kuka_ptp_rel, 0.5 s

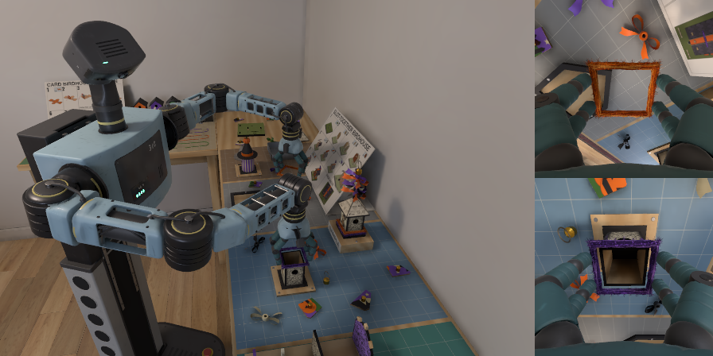R joints 81 1 -89 66 -98 85 41, 501 69 951, 1 1 -100, -92 -40 -1, 70, tips 19 -43 131, 19 43 131, -19 43 131, -19 -43 131. L joints 97 88 -100 106 -92 87 5, 411 463 993, 1 0 -100, 98 -22 0, 70, tips 19 43 131, 19 -43 131, -19 -43 131, -19 43 131. Torso joints 746. Base. Camera 625 -638 1636, -23 82 -52, 97 26 -1

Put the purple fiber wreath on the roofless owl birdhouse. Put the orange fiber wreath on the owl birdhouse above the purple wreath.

R: PTP_REL {A1 -5.15, A2 -2.24, A3 -3.06, A4 -5.72, A5 -2.15, A6 -5.34, A7 -2.73}
R: GRIP(55.0)
L: GRIP(55.1)
